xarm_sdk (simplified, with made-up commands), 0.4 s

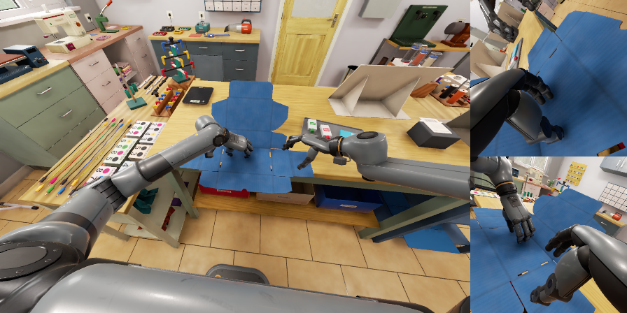R 525 -168 108, 1 39 -92, 80 56 24, 72, tips 17 3 124, 28 91 124, 6 91 124, -17 91 121. L 587 45 21, 29 -1 -96, -9 100 -4, 52, tips 17 -12 124, 27 -80 125, 6 -81 125, -16 -81 121. Base. Head 7 50. Camera 123 8 562, 64 7 -77, 11 -99 0
right.set_servo_cartesian([525.3, -167.8, 108.0, 165.2, -17.9, 129.5])
right.set_gripper_position(639)
right.move_thumb(17.0, 2.6, 124.0)
right.move_index(27.6, 91.4, 124.5)
right.move_middle(5.6, 91.2, 124.2)
right.move_ring(-16.6, 91.2, 121.2)
left.set_servo_cartesian([587.3, 45.4, 21.0, -177.7, 17.0, -174.3])
left.set_gripper_position(461)
left.move_thumb(17.0, -12.1, 123.9)
left.move_index(26.6, -79.9, 124.6)
left.move_middle(5.6, -81.3, 124.7)
left.move_ring(-15.6, -80.9, 121.0)
base.move(0.0, 0.0, 0.0)
head.move(6.5, 50.3)

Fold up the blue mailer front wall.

right.set_servo_cartesian([490.9, -138.9, 96.7, 158.1, -11.8, 131.3])
right.move_thumb(17.1, 2.7, 124.0)
right.move_index(28.0, 91.3, 124.5)
right.move_middle(5.6, 91.7, 124.7)
right.move_ring(-16.8, 91.7, 120.9)
left.set_servo_cartesian([585.8, 47.3, 5.5, -178.3, 11.9, -174.1])
left.set_gripper_position(481)
left.move_thumb(24.8, -11.1, 124.0)
left.move_index(26.6, -82.4, 124.8)
left.move_middle(5.6, -81.2, 125.2)
left.move_ring(-15.9, -81.0, 121.0)
